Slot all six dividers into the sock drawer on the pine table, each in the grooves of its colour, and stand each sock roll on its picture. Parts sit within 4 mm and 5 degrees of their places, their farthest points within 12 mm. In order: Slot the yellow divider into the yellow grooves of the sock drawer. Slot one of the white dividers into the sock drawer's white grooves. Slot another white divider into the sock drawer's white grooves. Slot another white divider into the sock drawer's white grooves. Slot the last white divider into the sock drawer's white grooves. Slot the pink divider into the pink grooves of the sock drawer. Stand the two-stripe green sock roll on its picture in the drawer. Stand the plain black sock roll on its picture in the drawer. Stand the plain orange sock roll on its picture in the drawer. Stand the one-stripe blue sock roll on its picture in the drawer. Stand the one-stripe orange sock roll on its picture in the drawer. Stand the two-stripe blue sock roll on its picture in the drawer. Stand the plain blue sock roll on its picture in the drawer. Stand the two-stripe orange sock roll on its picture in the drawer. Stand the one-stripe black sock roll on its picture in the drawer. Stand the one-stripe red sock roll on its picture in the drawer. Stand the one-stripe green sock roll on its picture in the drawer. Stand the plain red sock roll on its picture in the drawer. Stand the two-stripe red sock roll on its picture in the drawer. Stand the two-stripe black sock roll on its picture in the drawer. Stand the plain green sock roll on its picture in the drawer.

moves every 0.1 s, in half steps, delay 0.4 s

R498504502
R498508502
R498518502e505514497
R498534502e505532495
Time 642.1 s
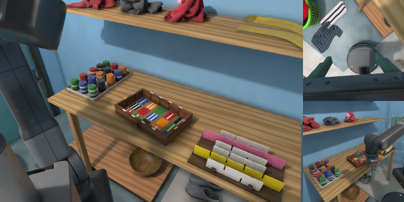C536 R366631430500600500594500535110e408528362

R498546502e505542497
R498554502e502542498
R498554502e502542500
R496550501e502540498
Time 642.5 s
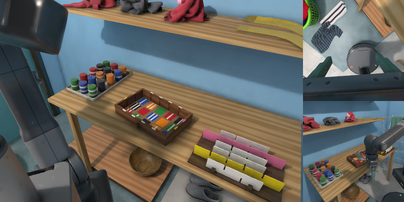C536 R366633430500600500594500535110e408529362

R498544500e505538497
R498540500e505538495
R498540502e505538495
R498542502e505538497
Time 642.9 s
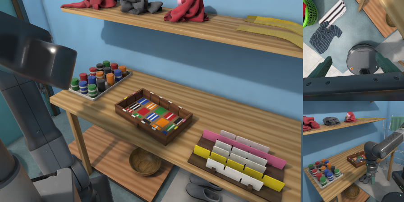C536 R366645430500600500594500535110e408541363

R498542502e505538497
R498536502e508538494
R498522502e508528492
hold
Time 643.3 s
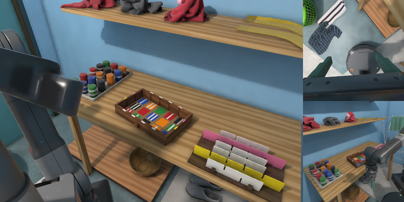C536 R366654430500600500594500535110e408550363

hold
hold
hold
hold
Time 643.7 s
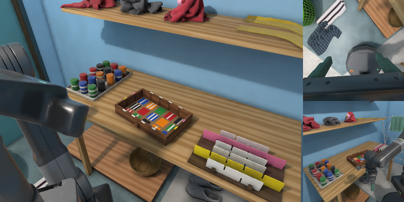C536 R366658430500600500594500535110e408555362

B501500497
B503498488
B505496474
B508494460
B510492449
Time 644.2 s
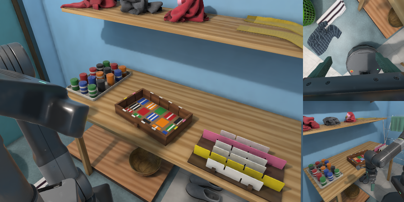C536 R366658430500600500594500535110e409555362

B512491440
B514489433
B515489427
B515488425
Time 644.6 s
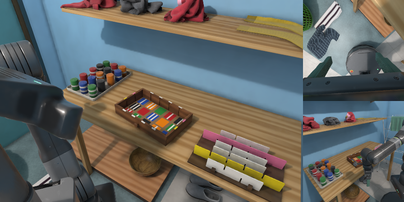C536 R379658441500600500597500524110e414555369

B514488426
B514489429
B513490434
B512491442
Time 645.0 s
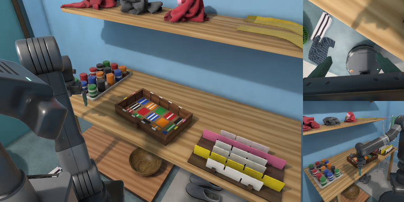C536 R404658456500600500600500506110e423555378

B510493453
B507495465
B504497477
hold
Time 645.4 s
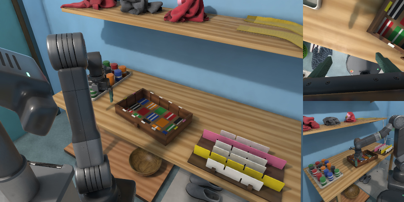C536 R438658468500600500599500483110e440555387

hold
hold
hold
hold
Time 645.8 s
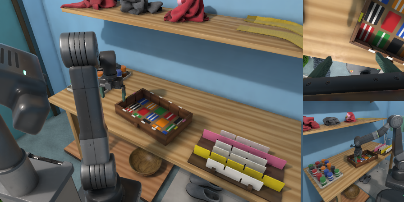C536 R449658470500600500597500475110e445555390

R513502489500500500460
R532502477500498500460
R558502462500496500460
R577504450500492500500
R587504442500486500460
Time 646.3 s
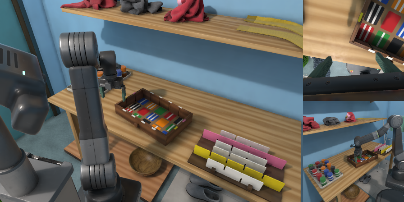C536 R449658470500600500597500476110e445555390

R590504440500480498460
R590504438500476498466
R590504438498474498500
R590504440498472498500
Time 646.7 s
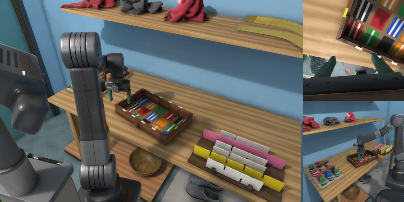C536 R463659461499600500598501480068e450553381

R591502443500470498500
R591502441500470498500
R591504441498472498500
R590504440498472498500
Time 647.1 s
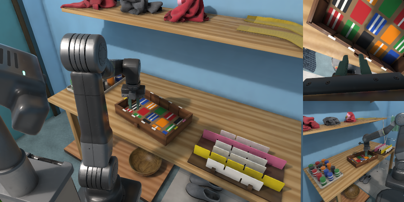C536 R483659448499600500600501498026e454552374

R590504440498470500500
R591502441498470500500
R593504443498472498500
R591504443500472498500
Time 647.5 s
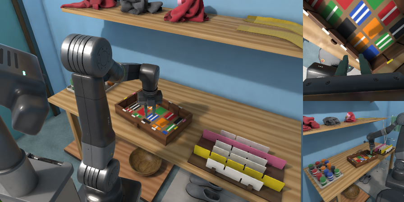C536 R501659437499600501598500517026e456551371

R591504441500470498500
R591502441498470498500
R591504441498470498500
R593504441498472498500
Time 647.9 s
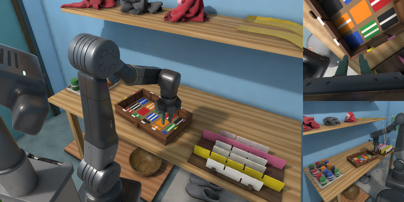C536 R521660424499600500592501538026e461552372

R593504441498472498500
R591502441500470500500
R591502441500470500500
R593504441498472498500
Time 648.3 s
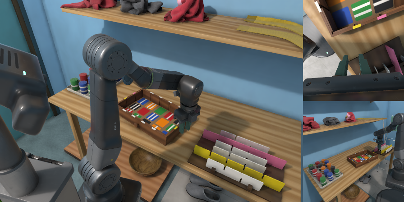C536 R543661409499600500580500560026e472554374

R591506443498476498500
R589510442500480498500
R585514443500484498500
R572522453498488500500
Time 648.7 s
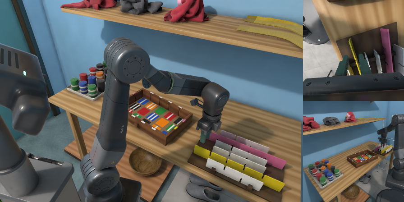C536 R561661398499600501567500574026e482556375

R557526464
R534526479500498498500
R513520489
R503512497
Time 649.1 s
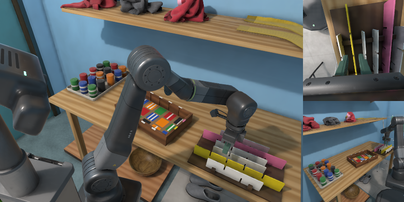C536 R583663384500600500554500584026e500564374

hold
hold
hold
hold
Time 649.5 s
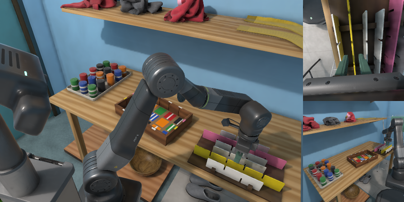C536 R589668379500600500552500585026e505566373

hold
R496500501
hold
R496502501
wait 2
R498514500
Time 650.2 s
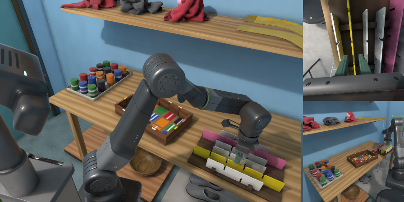C536 R589668379500600500552500585026e505566373

R498528498
R498540498
R498544500
R498540500
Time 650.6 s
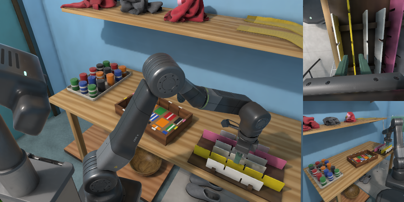C536 R589669379500600500552500585026e505566374

R496532499
R496518499
hold
hold
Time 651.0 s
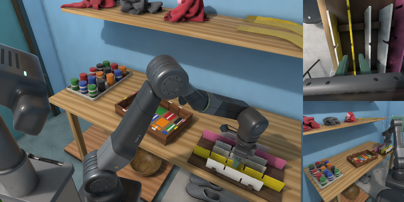C536 R589677379500600500552500585026e509569374

R498500500500500500474
hold
hold
hold
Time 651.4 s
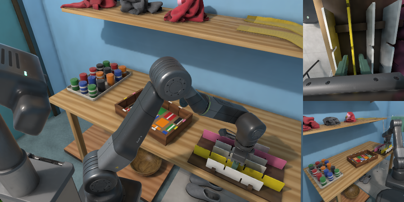C536 R589680379500600500552500585026e510570375

hold
hold
hold
hold
R498486502
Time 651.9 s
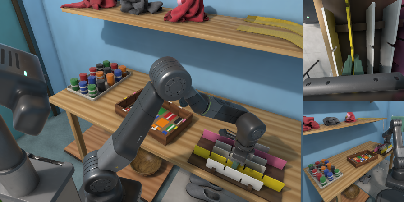C536 R589680379500600500552500585004e510570375

R498468502
R498444500
R495426503
R478424517
R457434535
R437454553500502500500
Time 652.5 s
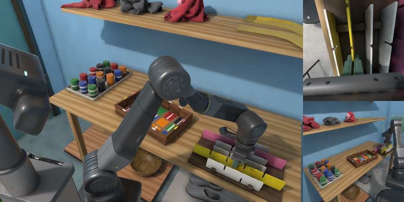C536 R589676379500600500552500585004e507568374

R423472567500504502500
R416488571500504502500
R416496573502504502500
R416498573502504502500
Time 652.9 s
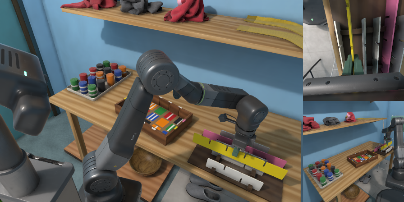C536 R583660384500600500552500585004e495561374

R416500573502506502500
R414500573502506502500
R414500571502506502500
R416500571502506500500
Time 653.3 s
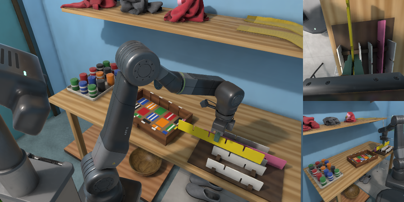C536 R568658398499600500555500584004e486558376

R416502573504504501500
R416502573503504503500
R416500573502506502500
R416500573502506502500
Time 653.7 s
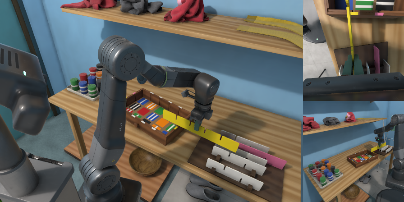C536 R547657416498600501559500581004e473555377

R416502573502504502500
R416502573502504502500
R416502573502506502500
R416502571502506502500
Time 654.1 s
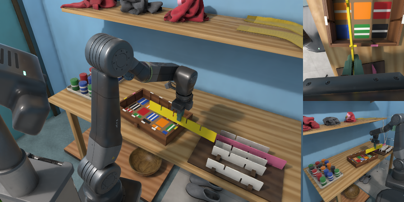C536 R529657432498600502562500578004e466554379

R418506570502504502500
R428508562
R443510551
R464512533
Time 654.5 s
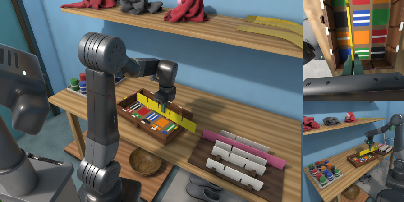C536 R513657445497600503565500576004e463554381

R480514518
R490508508
hold
hold
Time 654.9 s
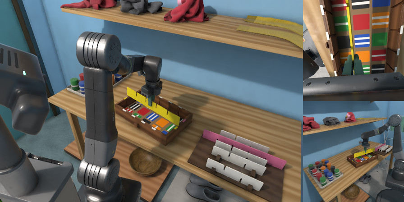C536 R497659460496600503566500575004e460555388

hold
hold
hold
R498502498
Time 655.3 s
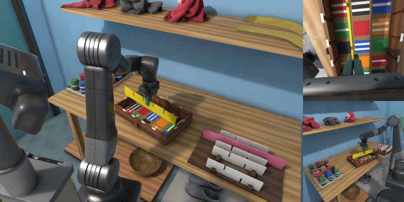C536 R496660461496600503566500575004e460555389

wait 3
R496508499
R496516499
R498520500502502500500
R500518500
R501518496500500500500
R501516494498500498500
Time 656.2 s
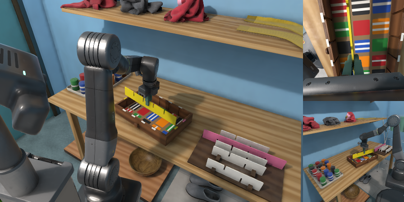C536 R496662461496600503566500575004e460555389

R501516496498500498500
R498516498498500498500
R498518498498500498500
R498520500497500497500
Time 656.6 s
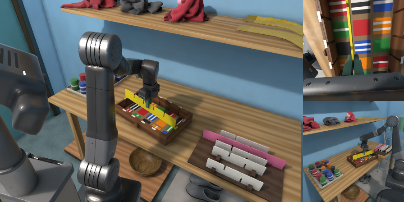C536 R496665460495600504566500575004e460556391

R498526500497500497500
R496530501497500495500
R496534501
R498536502
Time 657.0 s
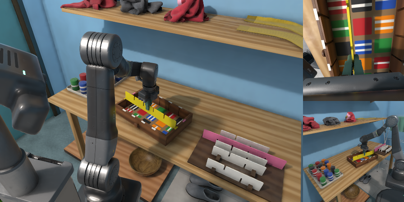C536 R496669460498600503566500575004e461557393

R498536500
R496532499
R496522499
R498514500498500500523
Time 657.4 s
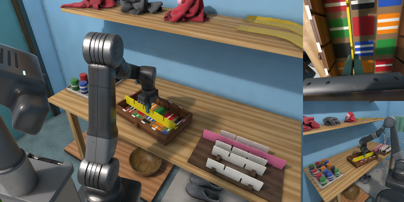C536 R496675461500600501566500575004e461559398

hold
R498506500500500500500
hold
hold
